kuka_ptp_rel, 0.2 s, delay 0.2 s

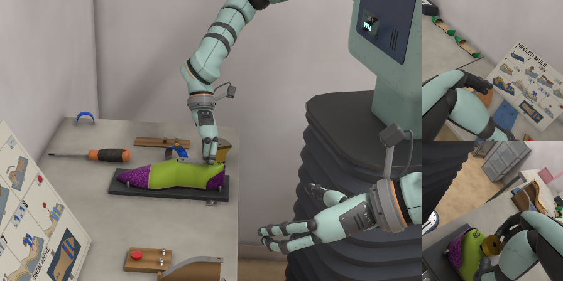R joints 33 63 -67 105 101 -45 -42, 331 -200 79, 0 -1 -100, 7 100 -1, 19, tips 14 17 91, 14 62 91, 5 37 62. L joints -22 40 26 130 90 -65 87, 353 343 313, 40 -84 -36, -80 -51 31, 81, tips 13 10 103, 18 -89 104, 3 -89 105. Torso joints 386. Base. Camera 624 959 769, -22 -85 -47, -97 23 5

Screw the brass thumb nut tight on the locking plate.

R: PTP_REL {A1 5.37, A2 -5.58, A3 -2.75, A4 -6.55, A5 7.63, A6 -17.75, A7 -12.05}
R: GRIP(19.3)
